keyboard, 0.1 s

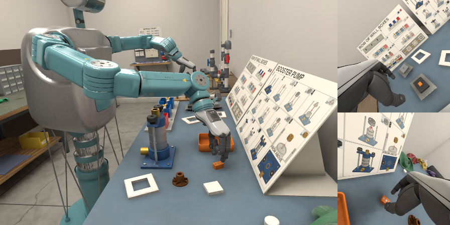R 126 338 587, 0 100 0, 37 0 -93, 15, tips 15 26 124, 15 68 125, 6 44 74. L 97 229 1216, 0 100 0, -99 0 12, 32, tips 15 -14 124, 15 -79 125, 6 -43 74. Base. Camera 382, -2 31 95, 100 7 0

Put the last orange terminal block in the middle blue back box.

R> f3
